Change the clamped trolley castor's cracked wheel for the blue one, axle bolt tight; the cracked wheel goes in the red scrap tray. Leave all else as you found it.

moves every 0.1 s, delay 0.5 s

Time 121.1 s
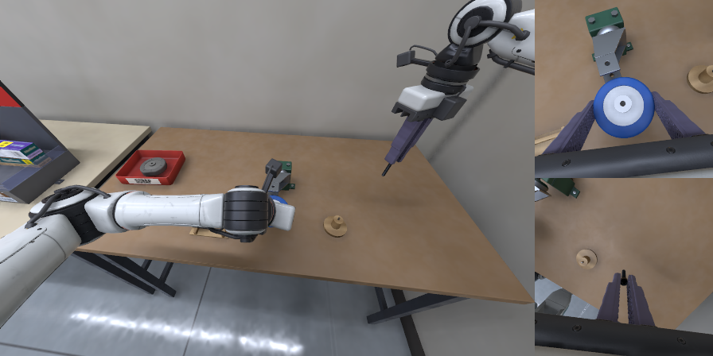C546 R581575340500600500593500537012e619520276 L505610325516582555596500472093e420567292 E500546

L501500502
L501500505
L501499511
L502499516
L503499520
L503499521500500499500
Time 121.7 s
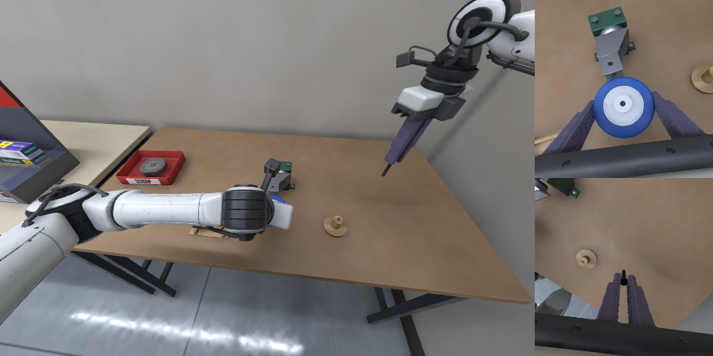C546 R581575340500600500593500537012e619520276 L504610325515582555596500473093e419566292 E500546

L502499520
L501500518500500500500
L501500515
L501500511500500500500
L501499506
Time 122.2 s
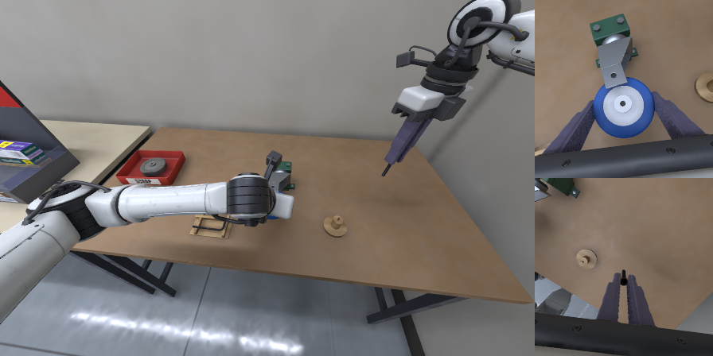C546 R581575340500600500593500537012e619520276 L505610332515582555596500473093e420565293 E500546

L501500503
hold
hold
hold
L500500499500500500515
